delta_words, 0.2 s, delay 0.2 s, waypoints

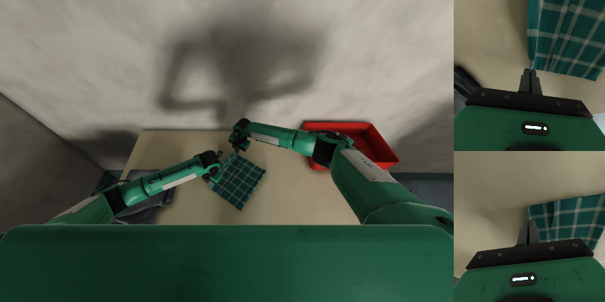R 61 742 525, -6 100 5, 80 8 -60, 2. L -82 743 336, -6 100 4, 80 7 -60, 3. Base. Head 0 54. Camera 817, 0 82 58, 100 0 0

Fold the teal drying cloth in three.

R left 1 tipaway 0 close 1 L left 1 down 2 tipaway 0 close 2 B500499500 E499500
